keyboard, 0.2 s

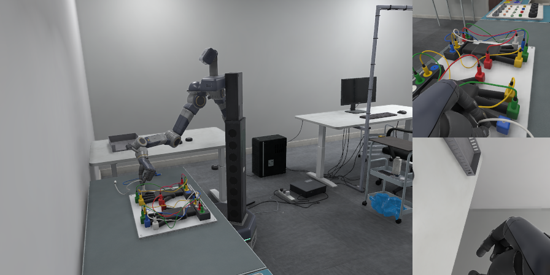R -65 376 2656, 3 77 64, -100 0 5, 12, tips 15 28 124, 15 65 126, 6 44 74, -10 40 67, -21 39 60. L -361 613 1458, -27 86 -44, -85 0 52, 0, tips 11 -41 123, 19 -48 124, 6 -44 65, -10 -42 57, -22 -41 51. Base. Camera 1451, -1 25 97, 100 4 0

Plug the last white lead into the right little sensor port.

R> x1 L> z10 thumb -1 15 3 index -2 -19 2 middle 0 -1 4 ring 0 1 4 little 1 1 6
